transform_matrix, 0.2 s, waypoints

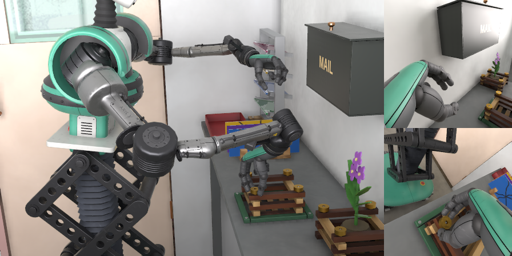R 451 -184 86, 1 1 -100, -63 78 0, 25, tips 15 27 125, 24 67 125, 6 67 125, -10 40 66, -21 39 59. L 519 170 291, 11 -70 -71, -85 30 -43, 32, tips 15 -23 124, 24 -71 125, 6 -70 125, -10 -40 66, -21 -39 59. Base. Camera 402 -1432 641, -8 95 -29, 100 8 -4
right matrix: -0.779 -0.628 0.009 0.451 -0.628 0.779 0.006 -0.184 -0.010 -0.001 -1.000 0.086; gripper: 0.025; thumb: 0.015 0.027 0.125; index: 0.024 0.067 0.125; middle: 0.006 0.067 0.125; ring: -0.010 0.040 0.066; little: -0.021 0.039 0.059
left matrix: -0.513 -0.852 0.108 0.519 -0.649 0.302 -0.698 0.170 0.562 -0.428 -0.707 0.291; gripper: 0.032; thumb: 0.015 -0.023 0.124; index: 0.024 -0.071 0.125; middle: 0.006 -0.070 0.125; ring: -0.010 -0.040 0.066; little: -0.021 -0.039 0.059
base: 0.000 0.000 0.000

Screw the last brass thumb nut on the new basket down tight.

right matrix: -0.607 -0.795 0.000 0.451 -0.795 0.607 -0.001 -0.184 0.001 0.000 -1.000 0.087; gripper: 0.019; thumb: 0.015 0.029 0.125; index: 0.024 0.063 0.125; middle: 0.006 0.062 0.125
left matrix: -0.513 -0.852 0.108 0.519 -0.648 0.302 -0.699 0.170 0.563 -0.429 -0.707 0.291; index: 0.024 -0.070 0.125
